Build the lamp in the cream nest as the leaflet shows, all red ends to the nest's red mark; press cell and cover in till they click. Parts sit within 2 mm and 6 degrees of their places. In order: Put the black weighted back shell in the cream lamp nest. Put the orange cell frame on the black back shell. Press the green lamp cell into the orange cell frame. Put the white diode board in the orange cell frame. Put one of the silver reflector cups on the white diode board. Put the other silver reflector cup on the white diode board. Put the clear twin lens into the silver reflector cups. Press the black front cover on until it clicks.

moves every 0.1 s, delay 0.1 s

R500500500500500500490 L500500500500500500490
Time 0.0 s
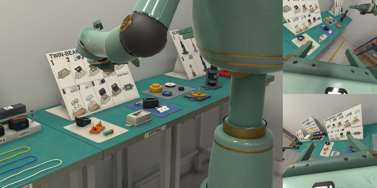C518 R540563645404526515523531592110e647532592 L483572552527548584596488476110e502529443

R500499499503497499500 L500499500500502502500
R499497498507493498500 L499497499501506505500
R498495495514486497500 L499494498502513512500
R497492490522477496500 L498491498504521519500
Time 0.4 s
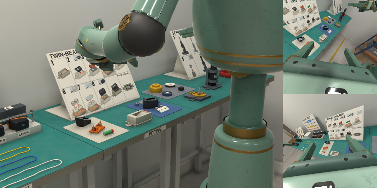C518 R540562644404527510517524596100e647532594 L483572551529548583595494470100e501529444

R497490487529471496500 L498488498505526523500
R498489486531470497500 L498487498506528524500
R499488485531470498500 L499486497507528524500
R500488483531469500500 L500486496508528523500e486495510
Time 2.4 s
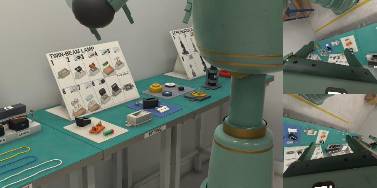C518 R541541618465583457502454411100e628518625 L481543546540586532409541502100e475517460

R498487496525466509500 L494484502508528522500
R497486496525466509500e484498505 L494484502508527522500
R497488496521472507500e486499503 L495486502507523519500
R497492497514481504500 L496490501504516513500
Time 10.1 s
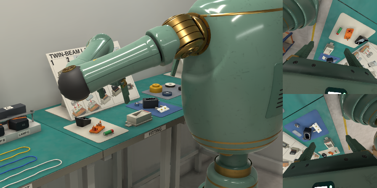C518 R542610649472593478561500421100e627569680 L475613586519594529416500554100e457571499

L465515532496501503460
L465516532496501503460
L464516532496501503466
L464517532496500504500
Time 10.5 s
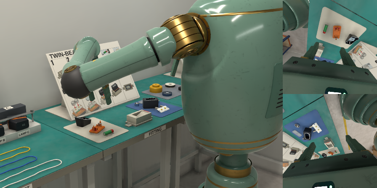C518 R542610650472593478561500421100e627569680 L460620600516596522417501556060e455575516

L466518531497500504500
L470521527497500503500
R501500499 L476524522497501503500
L485524513
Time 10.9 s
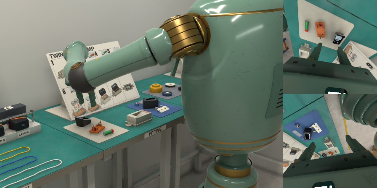C518 R542611650472593478561500421100e627569680 L446628613513598516417502556051e457576534

L492520506499500502500
L497512501
hold
hold
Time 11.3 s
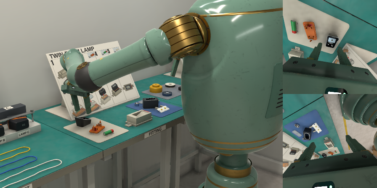C518 R542611649472593478561500421100e627569680 L442636616511598514418502557051e460578541

hold
L498505500501500501500
L496510500
L497515500
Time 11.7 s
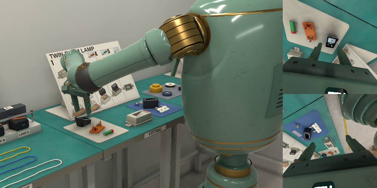C518 R542611649472593478561500421100e627569680 L441637616510598514418500557051e461578541

L499517501
L501514500
L501508500
L500503500
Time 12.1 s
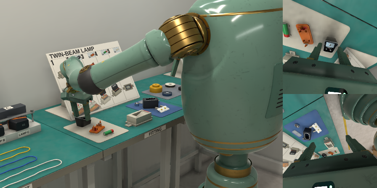C518 R542611649472593478561500421100e627569680 L441643616510598514418500557051e462581542

hold
L500500499
L500500499500500501479
hold
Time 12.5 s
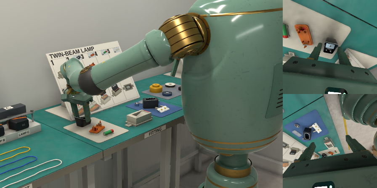C518 R542611649472593478561500421100e627569680 L440645616510598515418500557051e463581542

L500499500500500500500
hold
hold
L501499500500500500492
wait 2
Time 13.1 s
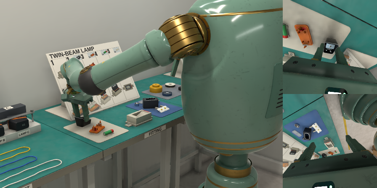C518 R542611649472593478561500421100e627569680 L441644617510598515418500557037e463581542

hold
L501491499
L504481500501500499500
L515472503503501498500
L528470505505503496500
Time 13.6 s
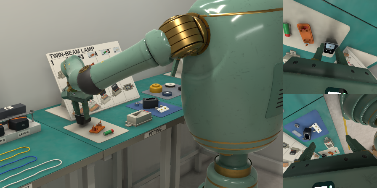C518 R542611649472593478561500421100e627569680 L441641617510598515418499557037e462580541

L541479507506504495500
L550490508507504494500
L554496510507503493500
L554497510507504493500
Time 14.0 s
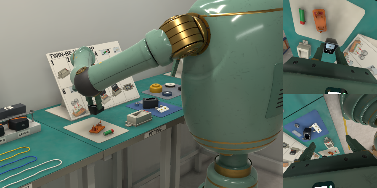C518 R542611649472593478561500421100e627569680 L457632620516596523420499561037e461581536

L555498510508504493500
L555498510508504493500
L554498510508504493500
L551498509507503494500
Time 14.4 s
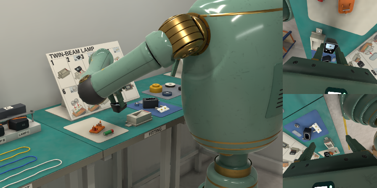C518 R542611649472593478561500421100e627569680 L480631624527591532424500565037e464587534

L540501507505502496500
L527503504503501497500
L513503502
hold
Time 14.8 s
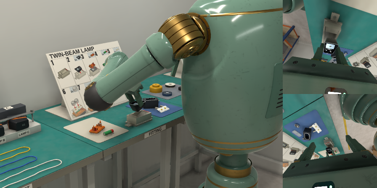C518 R542611649472593478561500421100e627569680 L497631627534586538426500567037e468592535

hold
hold
L500504499500501500500
L500509499
L500512499501501500500
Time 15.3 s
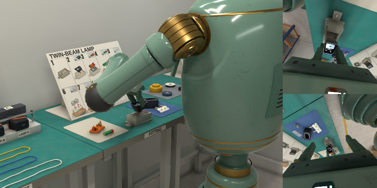C518 R542611649472593478561500421100e627569680 L498632627534586538426500567037e469593535

L500513499
L500512500
L501509500
L501506500e505505500
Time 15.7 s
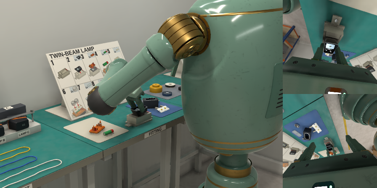C518 R542611649472593478561500421100e627569680 L498638627535586538427499568037e470595534

L500504499
L499503499
L499503500
L500502500
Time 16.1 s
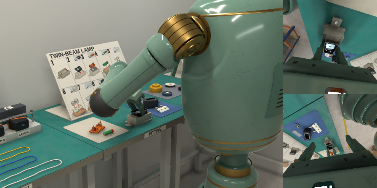C518 R542611649472593478561500421100e627569680 L498640627535586538427499568037e472596534

hold
hold
L501500499
L502500499
hold
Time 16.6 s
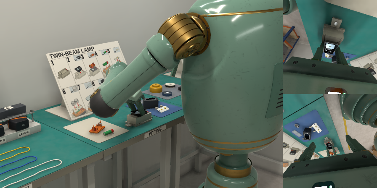C518 R542611649472593478561500421100e627569680 L498640627535586538427499568037e472597534

hold
hold
L500500500500500500510
L500500500500500500509
hold
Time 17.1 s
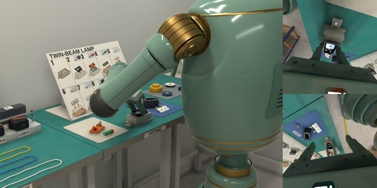C518 R542611649472593478561500421100e627569680 L498641626535586538427499568046e472597534

L501500500
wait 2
L497490498500502501500
L492482494499506503500
L478485486498517509500
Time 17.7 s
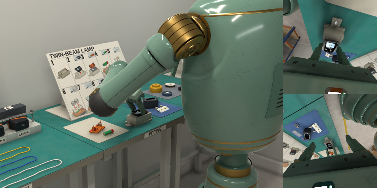C518 R542611649472593478561500421100e627569680 L497638626534586537428499570046e471596534

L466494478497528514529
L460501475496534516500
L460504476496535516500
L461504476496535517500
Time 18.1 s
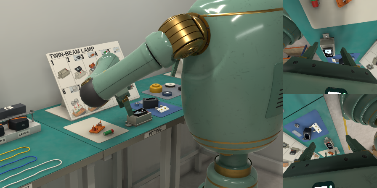C518 R542611649472593478561500421100e627569680 L483636617528594520462491592075e465588534

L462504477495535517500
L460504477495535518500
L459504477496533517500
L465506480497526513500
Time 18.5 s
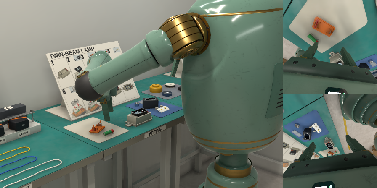C518 R542611649472593478561500421100e627569680 L466638608510599504514494599075e461583533

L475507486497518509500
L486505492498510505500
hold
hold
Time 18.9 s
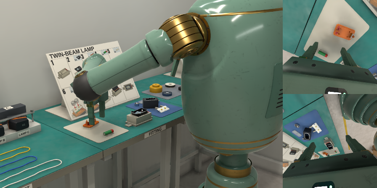C518 R542611649472593478561500421100e627569680 L457640603500600500538500593075e460582531

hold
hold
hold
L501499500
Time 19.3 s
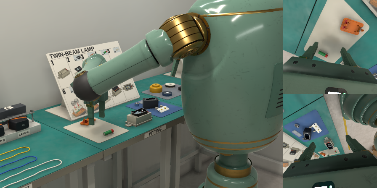C518 R542611649472593478561500421100e627569680 L457640603500600500537500593075e460582531

hold
L501499500
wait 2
L495499509
L488498520500501500500
L480497534500503500500
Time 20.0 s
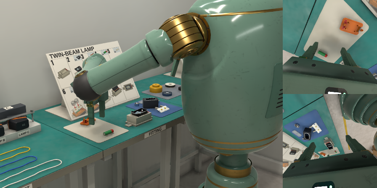C518 R542611649472593478561500421100e627569680 L456640604500600500537500593075e460582532

L476497542501503500500
L479500537501502500500
L485503525500502501500
L492502513
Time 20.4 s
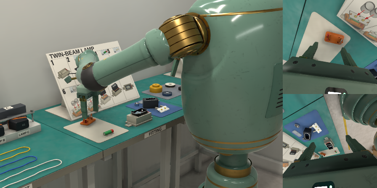C518 R542611650472593478561500421100e627569680 L448640619501600500540500592075e465579549

hold
hold
hold
hold
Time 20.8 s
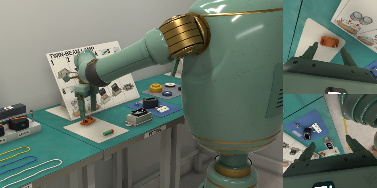C518 R542611649472593478561500421100e627569680 L445640623500600499541501591075e466578554

hold
L500504499
L499509499
L499514499
L499515500
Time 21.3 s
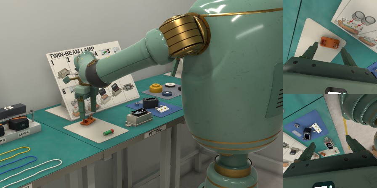C518 R542611649472593478561500421100e627569680 L445642622499600499541501591075e467579554

L500512500
L500507500
L500503499
hold
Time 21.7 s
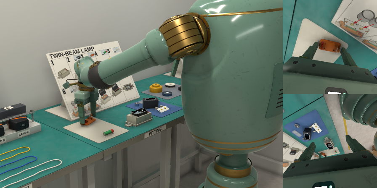C518 R542611649472593478561500421100e627569680 L445647622499600499541501591075e468580555

hold
hold
L501500500500500500483
hold
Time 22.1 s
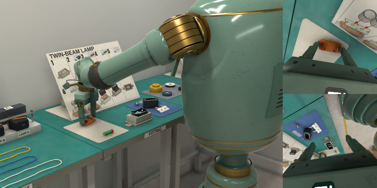C518 R542611649472593478561500421100e627569680 L445647622499600500541501591075e468581555

hold
hold
hold
L500499500500500500496
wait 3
L501491499501497500500
L502482500501493500500
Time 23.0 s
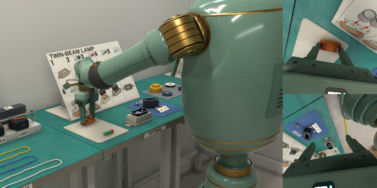C518 R542611649472593478561500421100e627569680 L445647622499600500541501591060e469581555

L506476500500482500500
L512474500499471500500
L518478501499465500500
L521483501500464500500
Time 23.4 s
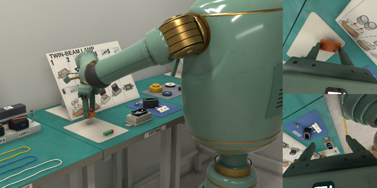C518 R542611649472593478561500421100e627569680 L448639623499600500517500598060e466579552

L523490502500463500500
L525494502500463499500
L525497502500464499500
L524498502500464499500
